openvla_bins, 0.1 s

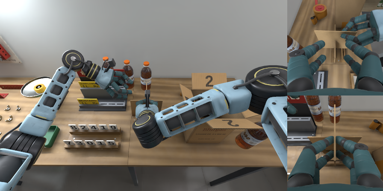R 14 42 560, 1 -24 97, 100 0 -1, 0, tips 19 -7 131, 19 6 130, -19 6 130, -19 -7 129. L -70 -28 546, 79 41 45, -1 75 -67, 42, tips 19 29 131, 19 -29 131, -19 -29 131, -19 29 131. Base. Head 0 48. Camera 610, 0 -67 -74

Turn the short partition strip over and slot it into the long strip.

128 130 130 128 128 128 0 128 128 128 128 128 128 128 128 128 128 128 128 128 128 128 128 128 128 95 128 128 128 128 128 128 128 128 128 128 128 128 128 128 128 128 128
